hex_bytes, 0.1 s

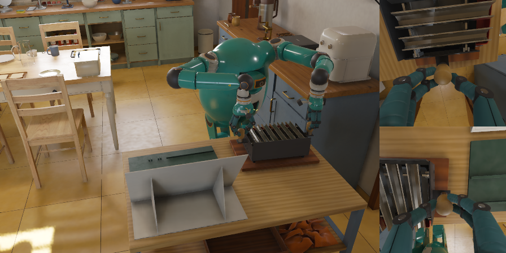R 212 791 1288, 0 100 -1, -98 0 -21, 21, tips 0 -18 145, 12 17 146, -12 22 146. L 537 792 1337, 1 100 0, 3 0 100, 20, tips 0 21 145, 12 -20 146, -12 -12 145. Base. Camera 940, -1 51 86, 100 3 0

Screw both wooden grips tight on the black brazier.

8028017FA800800800DAC8007A582080083A81480085B81A800800800800800800DCE80085B8208007AC81A8007D2813800800800
